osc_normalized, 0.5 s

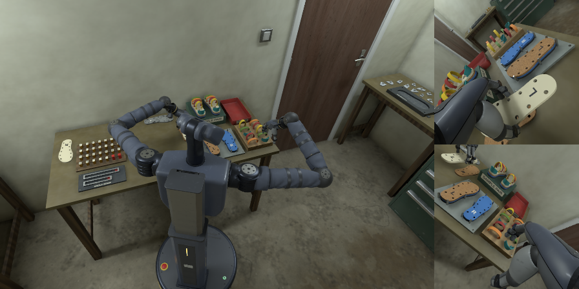R 461 -331 169, 0 0 -100, 82 57 0, 82, tips 15 -2 124, 24 95 125, 6 95 125, -10 41 66, -21 39 59. L 559 191 65, 0 0 -100, -39 92 0, 60, tips 15 -9 125, 24 -82 125, 6 -85 125, -10 -42 57, -21 -42 52. Base. Camera -649 -174 1143, 71 9 -70, 16 -99 4

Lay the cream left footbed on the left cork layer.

[0.000, 0.000, 0.000, 0.000, 0.000, 0.000, -0.70, 0.000, 0.000, 0.000, 0.000, 0.000, 0.000, 0.000, 0.000, 0.000, 0.000, 0.000, 0.000, 0.000, 0.000, 0.000, -0.163, -0.709, -0.016, -0.004, 0.008, 0.023, 0.09, 0.007, -0.008, 0.000, 0.000, 0.000, 0.000, 0.000, 0.000, 0.000, 0.000, 0.000, 0.000, 0.000, 0.000, 0.000, 0.000, 0.000, 0.000]
